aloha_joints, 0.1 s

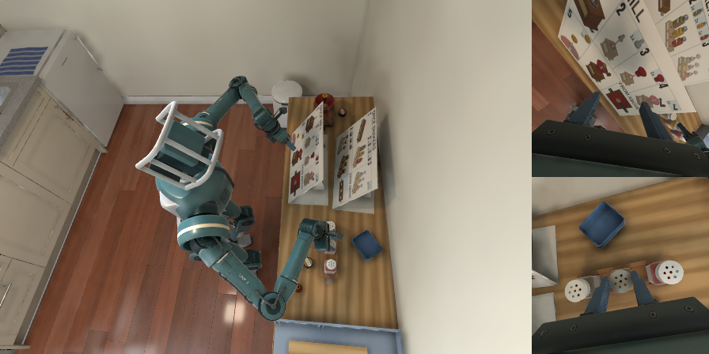R joints 62 54 -71 111 -131 83 70, 506 -260 937, 42 -12 -90, -25 -97 1, 37. L joints 85 49 -65 129 -104 98 103, 419 160 1103, 42 -7 -90, 41 -87 27, 70. Torso joints 431. Base. Camera 296 -589 2192, 0 49 -87, 98 -18 -10
[1.476, 0.864, -1.139, 2.255, -1.810, 1.716, 1.801, 0.63, 1.088, 0.941, -1.246, 1.942, -2.283, 1.448, 1.223, 0.34, 0.431, 0.000, 0.000, 0.000]

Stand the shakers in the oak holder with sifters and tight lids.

[1.475, 0.860, -1.141, 2.248, -1.812, 1.716, 1.798, 0.63, 1.071, 0.936, -1.254, 1.925, -2.299, 1.425, 1.222, 0.01, 0.431, 0.000, 0.000, 0.000]
